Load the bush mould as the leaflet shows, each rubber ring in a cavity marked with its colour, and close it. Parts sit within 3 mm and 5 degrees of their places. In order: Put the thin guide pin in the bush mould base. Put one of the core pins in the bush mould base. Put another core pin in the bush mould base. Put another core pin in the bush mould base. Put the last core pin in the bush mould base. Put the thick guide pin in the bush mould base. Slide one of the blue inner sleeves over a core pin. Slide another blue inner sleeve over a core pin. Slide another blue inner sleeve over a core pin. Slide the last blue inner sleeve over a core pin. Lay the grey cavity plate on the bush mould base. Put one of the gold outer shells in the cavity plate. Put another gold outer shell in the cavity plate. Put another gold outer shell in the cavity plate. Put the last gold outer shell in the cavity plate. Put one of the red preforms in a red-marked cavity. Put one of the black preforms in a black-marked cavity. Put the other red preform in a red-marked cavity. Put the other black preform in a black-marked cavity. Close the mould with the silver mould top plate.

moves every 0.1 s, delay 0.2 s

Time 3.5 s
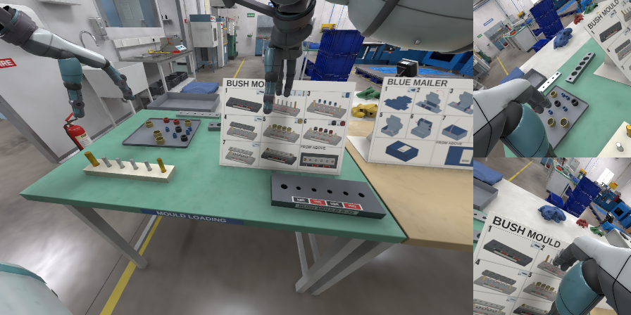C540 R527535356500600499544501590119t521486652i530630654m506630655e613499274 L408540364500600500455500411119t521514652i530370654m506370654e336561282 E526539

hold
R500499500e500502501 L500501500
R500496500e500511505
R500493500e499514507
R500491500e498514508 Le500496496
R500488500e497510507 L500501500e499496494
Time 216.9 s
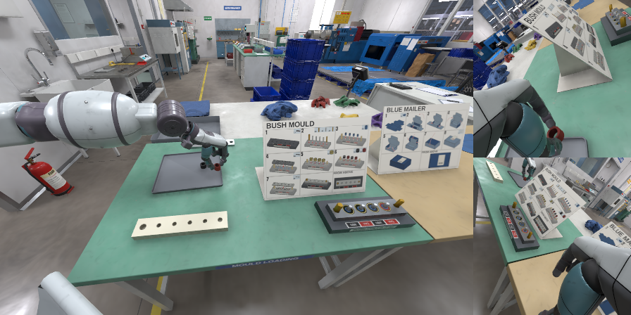C540 R700583306499600499431500572045t521513653i521603655m509554593e659542201 L481605370500600500416500446009t521462653i523421654m509444578e354535316 E526539

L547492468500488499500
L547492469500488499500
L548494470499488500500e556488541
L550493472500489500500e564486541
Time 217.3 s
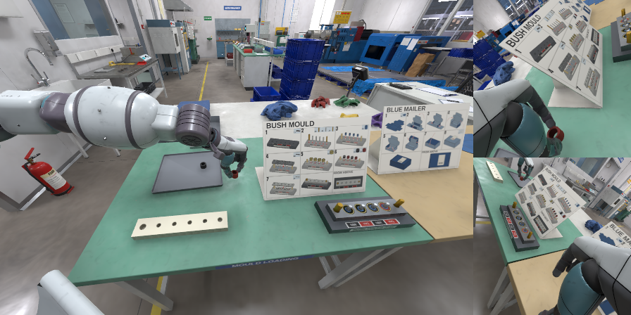C540 R700583306499600499431500572045t521513653i521603655m509554593e659542201 L501601354500600501427500431009t521462653i523421654m509444578e367530329 E526539

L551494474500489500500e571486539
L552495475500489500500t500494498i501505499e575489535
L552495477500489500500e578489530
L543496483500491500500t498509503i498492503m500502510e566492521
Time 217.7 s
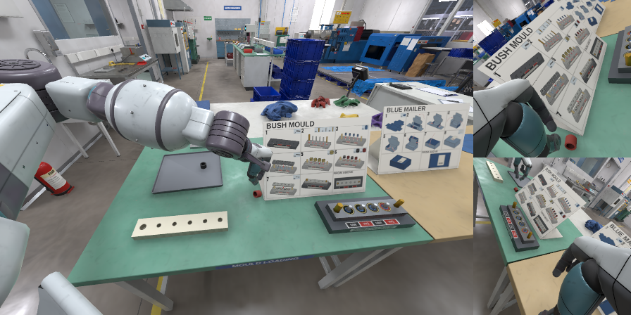C540 R700584306499600499431500572045t521513653i521603655m509554593e659542201 L518599344500600500438501422000t523455651i525429653m509444578e392525345 E526539

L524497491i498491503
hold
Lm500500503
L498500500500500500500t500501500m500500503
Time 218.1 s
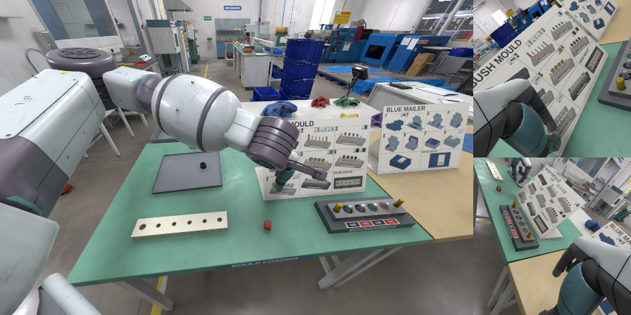C540 R700584306499600499431500573045t521513653i521603655m509554593e658542201 L537597336500600500449500414000t522456652i524427654m509446584e416522353 E526539

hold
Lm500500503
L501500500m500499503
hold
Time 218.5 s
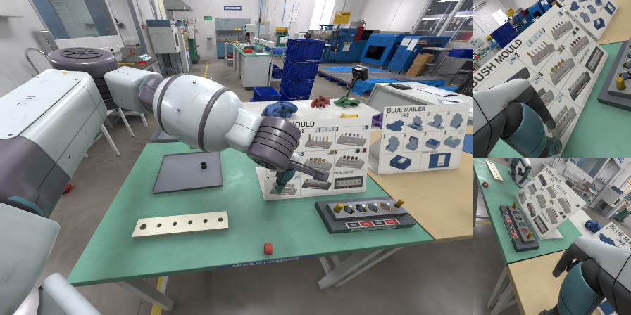C540 R700583306499600500431500572045t521513653i521603655m509554593e659542201 L537597335500600500450500414006t521461654i523422655m509446590e417522353 E526539

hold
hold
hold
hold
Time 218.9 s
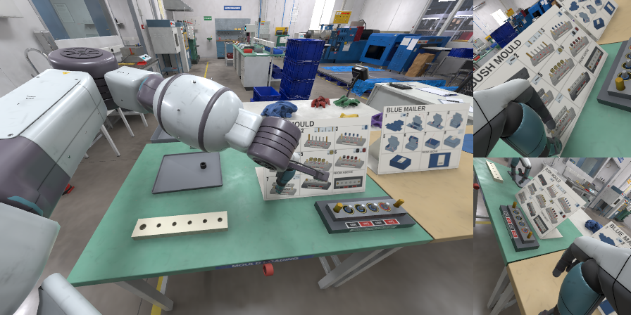C540 R700584306499600500431500572045t521513653i521603655m509554593e659542201 L537597335500600500450500414007t521461653i523422655m509445593e417522353 E526539

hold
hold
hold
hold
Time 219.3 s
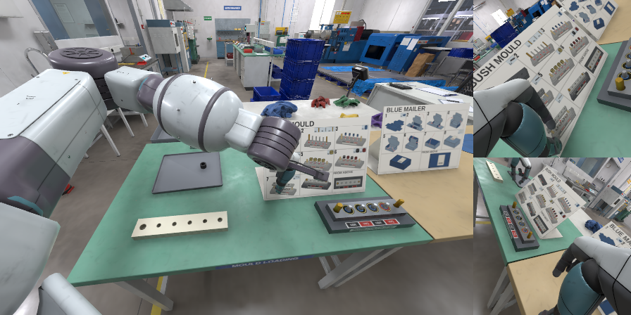C540 R700584306499600499431500572045t521513653i521603655m509554593e659542201 L537597335500600500450500414007t521461653i523422655m509445593e417522353 E526539

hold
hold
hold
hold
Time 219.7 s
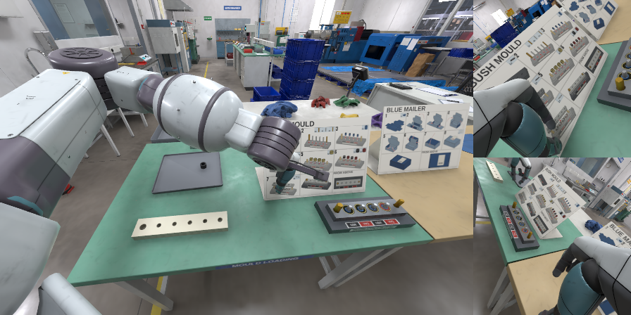C540 R700584306499600500431500572045t521513653i521603655m509554593e659542201 L537597335500600500450500414007t521461653i523422655m509445593e417522353 E526539

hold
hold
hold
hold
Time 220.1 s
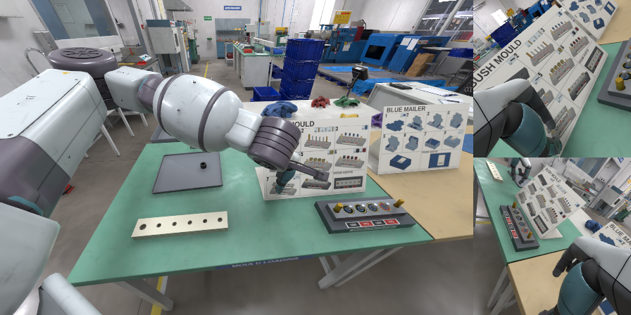C540 R700584306499600500431500572045t521513653i521603655m509554593e659542201 L537597335500600500450500414007t521461653i523422655m509445593e417522353 E526539

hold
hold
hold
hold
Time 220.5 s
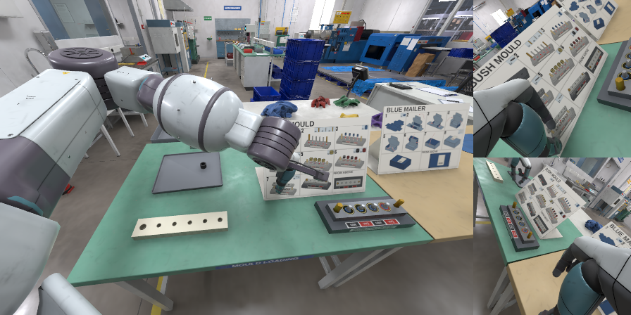C540 R700584306499600500431500572045t521513653i521603655m509554593e659542201 L537597335500600500450500414007t521461653i523422655m509445593e417522353 E526539

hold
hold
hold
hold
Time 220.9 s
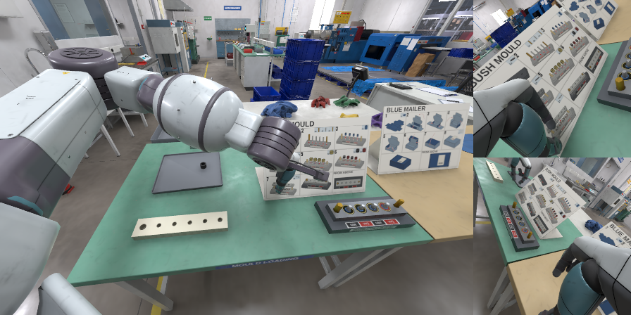C540 R700584306499600500431500572045t521513653i521603655m509554593e659542201 L537597335500600500450500414007t521461653i523422655m509445593e417522353 E526539

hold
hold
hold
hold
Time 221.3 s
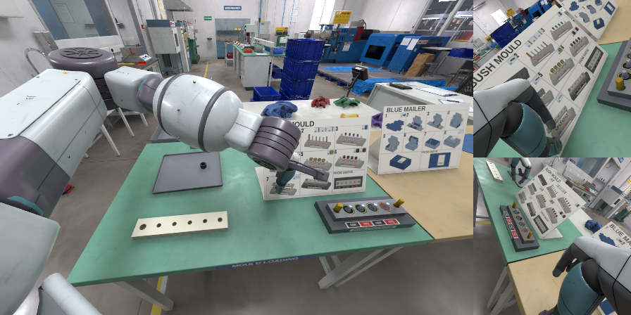C540 R700584306499600500431500572045t521513653i521603655m509554593e659542201 L537597335500600500450500414007t521461653i523422655m509445593e417522353 E526539

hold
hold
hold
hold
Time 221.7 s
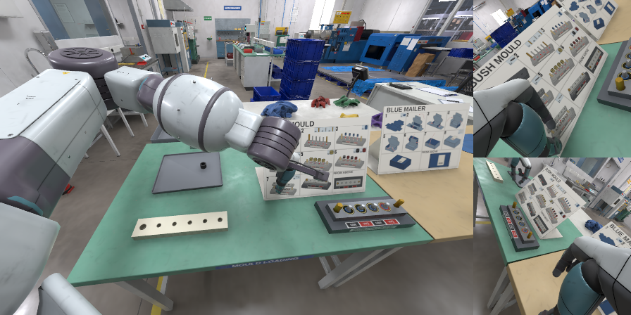C540 R700584306499600500431500572045t521513653i521603655m509554593e659542201 L537597335500600500450500414007t521461653i523422655m509445593e417522353 E526539

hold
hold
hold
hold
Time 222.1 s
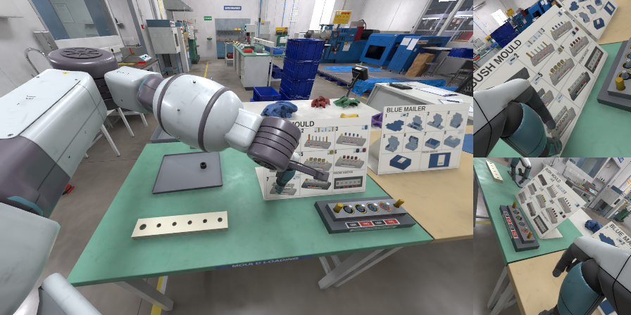C540 R700584306499600500431500572045t521513653i521603655m509554593e659542201 L537597335500600500450500414007t521461653i523422655m509445593e417522353 E526539

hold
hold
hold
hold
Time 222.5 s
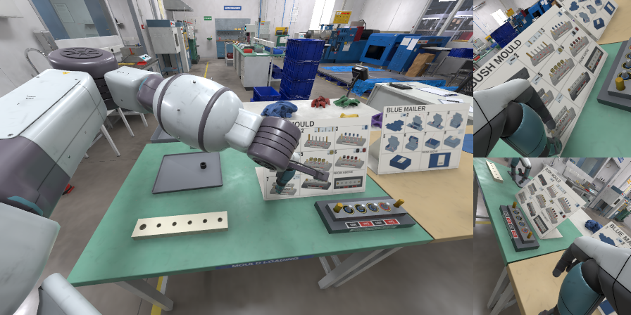C540 R700584306499600500431500572045t521513653i521603655m509554593e659542201 L537597335500600500450500414007t521461653i523422655m509445593e417522353 E526539

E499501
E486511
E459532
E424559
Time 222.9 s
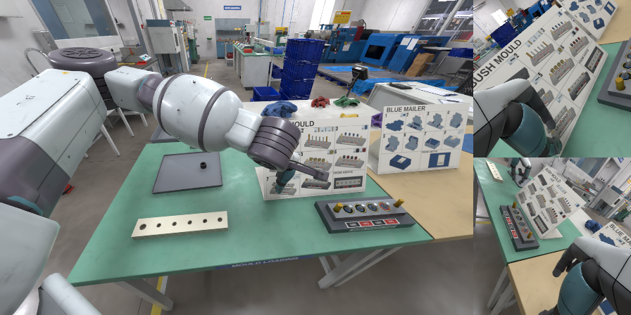C540 R700584307499600500431500572045t521513653i521603655m509554593e659542201 L537597335500600500450500414007t521461653i523422655m509445593e417522353 E526540

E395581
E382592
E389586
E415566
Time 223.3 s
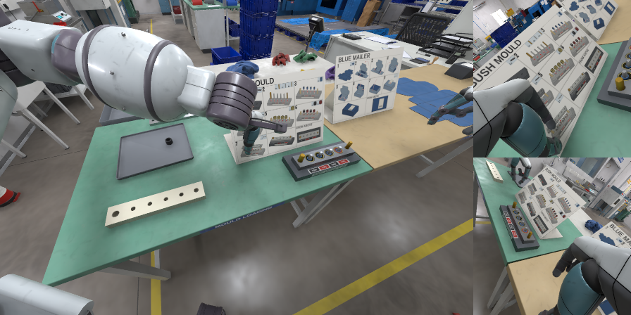C550 R677580353499600499416500555045t521513653i521603655m509554593e661538241 L512594343500600500471500404007t521461653i523422655m509445593e390518333 E512550

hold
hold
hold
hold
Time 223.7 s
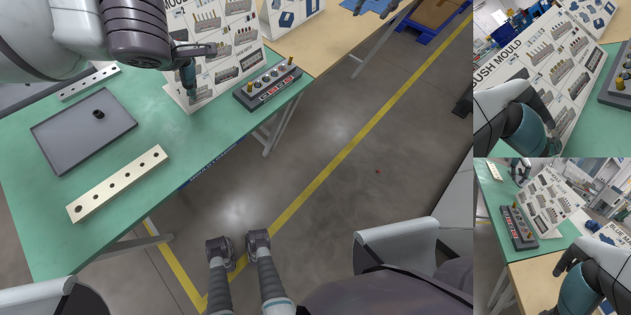C568 R614575419499600499401500517045t521513653i521603655m509554593e644533310 L466589345500600500511500401007t521461653i523422655m509445593e359513287 E489568

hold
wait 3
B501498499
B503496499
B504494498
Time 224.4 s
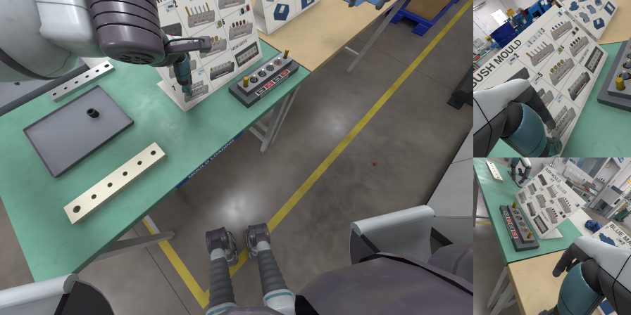C569 R611575421499600499401500515045t521513653i521603655m509554593e643533313 L465589344500600500513500401007t521461653i523422655m509445593e358513285 E488569

B505491497
B507489495
B509487495
B510485494
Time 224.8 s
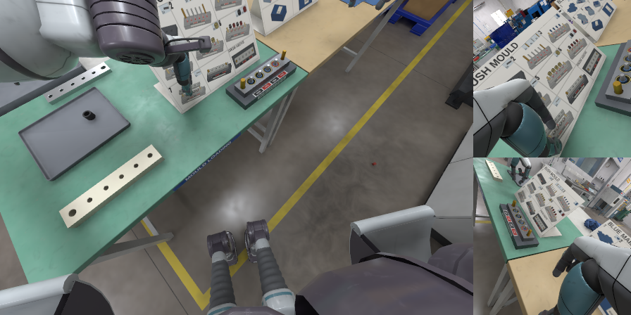C569 R611575421500600499401500515045t521513653i521603655m509554593e643533313 L465589344500600500513500401007t521461653i523422655m509445593e358513284 E488569

B511482493
B512480492
B514479492
B515477491
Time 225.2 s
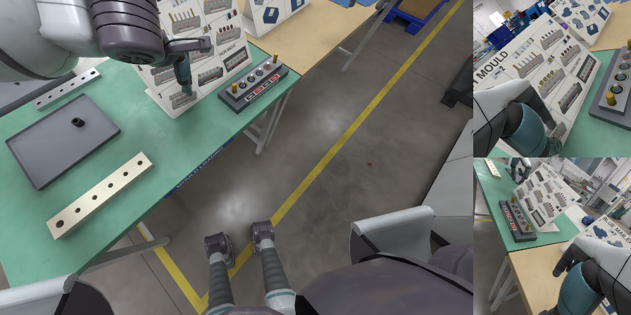C569 R611575421499600499401500515045t521513653i521603655m509554593e642533312 L465589344500600500513500401007t521461653i523422655m509445593e358513284 E488569

B516475490
B517473489
B518471489
B520469488
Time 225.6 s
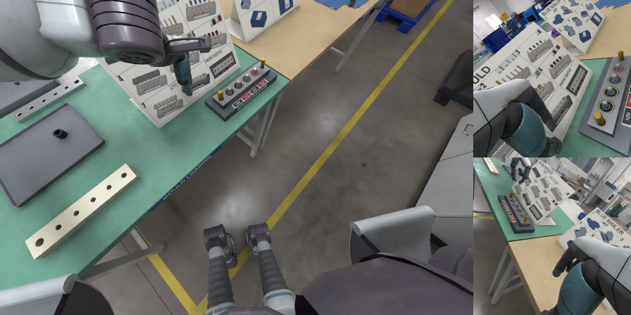C569 R611575421499600499401500515045t521513653i521603655m509554593e642533312 L465589344500600500513500401007t521461653i523422655m509445593e357513283 E488569

B521467487
B522466486
B522464486
B523463486
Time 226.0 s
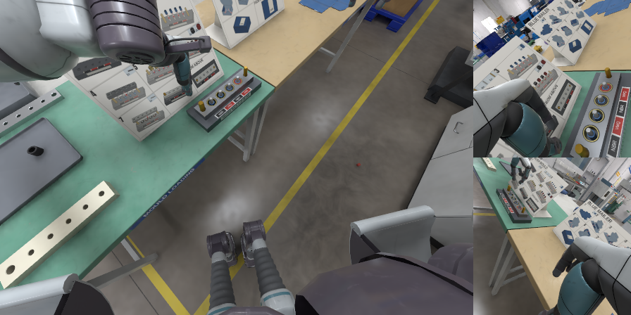C569 R611575421499600499401500515045t521513653i521603655m509554593e641533312 L465589344500600500513500401007t521461653i523422655m509445593e357513283 E488569

B524462486
B525461485
B525460484
B525459484
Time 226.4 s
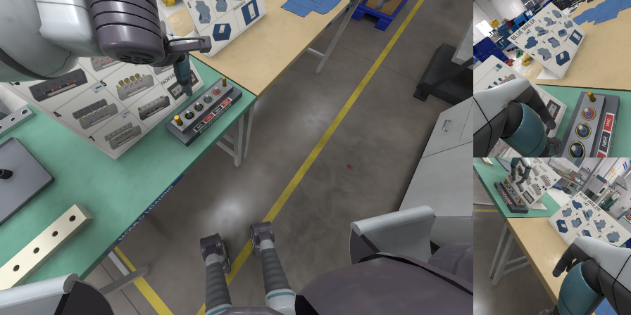C569 R611575421499600499401500515045t521513653i521603655m509554593e641533312 L465589344500600500513500401007t521461653i523422655m509445593e356513283 E488569

B526458484
B527457483
B527457483
B527456483
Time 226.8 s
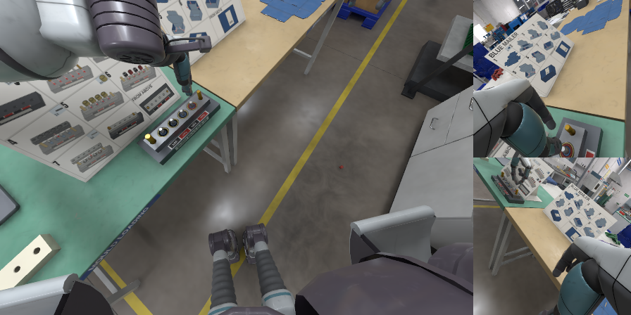C569 R611575421499600499401500515045t521513653i521603655m509554593e641533312 L465589344500600500513500401007t521461653i523422655m509445593e356513283 E488569

B528456483
B528456482
B528456482
B528456483
